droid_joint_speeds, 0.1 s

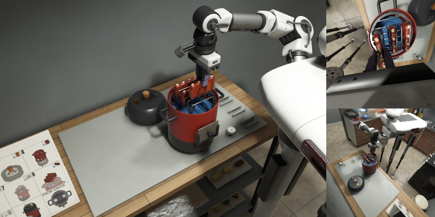R joints 30 118 -58 114 -51 104 -9, 511 217 369, 0 0 -100, 96 27 0, 20. Torso joints 680. Base. Camera -205 546 956, 71 -18 -68, -28 -96 -3

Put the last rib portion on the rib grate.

[-0.03, 0.00, -0.04, 0.01, -0.02, -0.03, 0.01, 0.83, 0.000, 0.000, 0.000, 0.00]
